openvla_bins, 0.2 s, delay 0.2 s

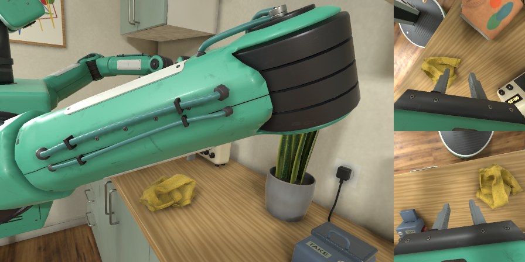R -29 57 620, -8 97 24, -55 -25 80, 42. L -154 -43 918, -10 98 18, 43 -12 90, 42. Camera 436, 8 -97 -25

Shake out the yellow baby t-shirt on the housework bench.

124 135 134 128 128 128 97 128 138 127 123 155 133 97
